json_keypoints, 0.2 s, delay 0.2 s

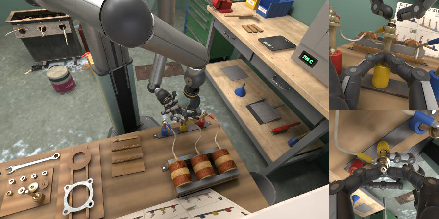R 436 44 126, -4 0 -100, -83 -56 3, 8, tips 0 -14 129, 23 102 130, 0 12 131, -23 100 131. L 419 55 64, 94 -28 19, -30 -95 10, 0, tips 0 8 144, 23 -95 136, 0 -5 147, -23 -93 137. Base. Camera 728 -372 762, -46 44 -77, 67 74 3
{"right": {"points": [440.5, 44.5, 245.9, 447.9, 52.3, 125.6, 424.6, 36.6, 126.4], "thumb": [0.0, -13.9, 129.1], "index": [23.0, 102.2, 129.7], "middle": [0.0, 11.9, 130.9], "ring": [-23.0, 100.3, 131.3]}, "left": {"points": [306.3, 88.8, 40.7, 416.2, 45.6, 64.6, 422.2, 64.6, 62.6], "thumb": [0.0, 8.3, 144.0], "index": [23.0, -94.8, 135.9], "middle": [0.0, -4.9, 147.2], "ring": [-23.0, -92.7, 136.7]}, "base": [0.0, 0.0, 0.000]}

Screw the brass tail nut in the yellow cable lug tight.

{"right": {"points": [441.2, 43.5, 242.8, 445.6, 48.6, 122.6, 428.1, 38.8, 123.2], "thumb": [0.0, -9.2, 126.7], "index": [23.0, 102.5, 129.4], "middle": [0.0, 3.7, 127.4], "ring": [-23.0, 102.4, 129.2]}, "left": {"points": [313.9, 85.7, 41.3, 423.6, 42.3, 65.2, 429.8, 61.5, 63.2], "thumb": [0.0, 3.6, 142.6], "index": [23.0, -96.9, 134.6], "middle": [0.0, 7.0, 142.6], "ring": [-23.0, -92.1, 137.5]}}
